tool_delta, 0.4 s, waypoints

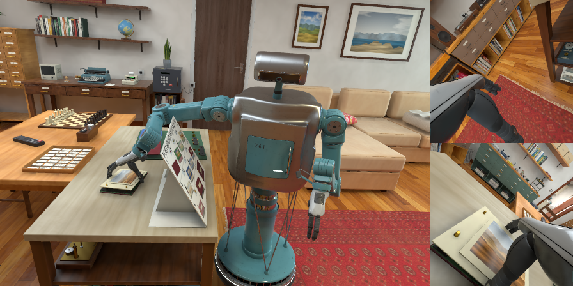R -345 576 1014, -2 100 0, -100 -2 9, 96, tips 15 -24 117, 22 118 117, 4 116 119. L 398 629 841, 4 99 16, 26 -17 95, 96, tips 15 12 123, 21 -106 124, 4 -106 125. Base. Camera 1388, 2 36 93, 100 -6 0

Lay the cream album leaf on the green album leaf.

R499499500500500500500t499502501i500494502m500497501 B500500500
